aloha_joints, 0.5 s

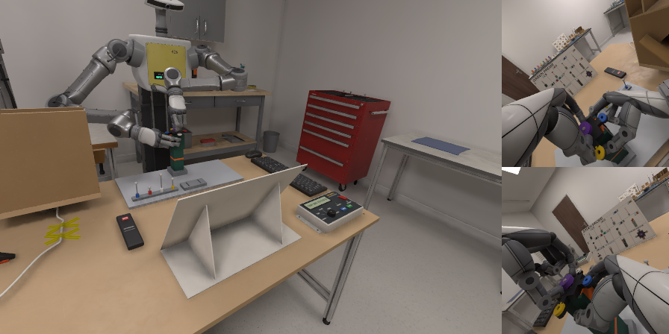R joints 10 48 -33 118 65 -19 59, 562 -138 179, 0 95 -31, 100 0 0, 39, tips 14 22 134, 26 77 135, 7 77 135, -11 47 60. L joints 76 19 -83 110 37 -89 99, 560 -134 224, 0 0 -100, -99 17 0, 12, tips 16 -31 122, 18 -72 124, 7 -47 80, -11 -43 71. Torso joints 720. Base. Camera 1585 -525 557, -70 58 -42, 60 80 10
[1.329, 0.337, -1.453, 1.923, 0.649, -1.552, 1.719, 0.12, 0.016, -0.031, 0.122, 0.018, -0.072, 0.124, 0.007, -0.047, 0.080, -0.011, -0.043, 0.071, 0.167, 0.841, -0.572, 2.058, 1.128, -0.340, 1.026, 0.38, 0.014, 0.022, 0.134, 0.026, 0.077, 0.135, 0.007, 0.077, 0.135, -0.011, 0.047, 0.060, 0.720, 0.000, 0.000, 0.000]

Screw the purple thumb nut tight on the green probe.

[1.391, 0.521, -1.514, 1.920, 0.870, -0.883, 0.901, 0.00, 0.017, -0.044, 0.118, 0.020, -0.058, 0.118, 0.007, -0.047, 0.075, -0.011, -0.043, 0.067, 0.168, 0.843, -0.572, 2.058, 1.132, -0.338, 1.025, 0.23, 0.015, 0.052, 0.125, 0.024, 0.060, 0.131, 0.006, 0.062, 0.130, -0.011, 0.047, 0.060, 0.720, 0.000, 0.000, 0.000]
